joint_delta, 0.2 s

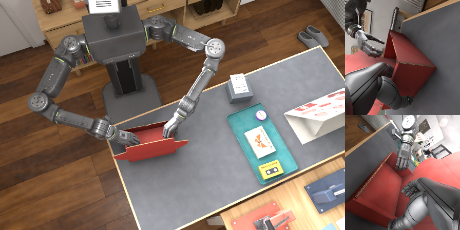R joints 83 44 -85 100 88 -49 -21, 551 -74 97, 20 2 -98, 29 96 8, 64, tips 12 1 104, 18 77 105, 3 77 105, -10 78 102, -23 78 91. L joints 94 53 -113 105 93 -20 -51, 558 139 39, 54 -4 -84, -4 100 -7, 28, tips 13 -19 104, 17 -59 106, 3 -59 105, -11 -60 102, -23 -61 92. Torso joints 687. Base. Camera 961 -17 1440, -34 13 -93, 29 96 3

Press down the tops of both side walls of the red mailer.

R471585535511606475284501t500500500i500500500m500499500r500499500l499501500 L514489580433718323370501t500501500i500500500m500500500r500500500l500500500 B500500500
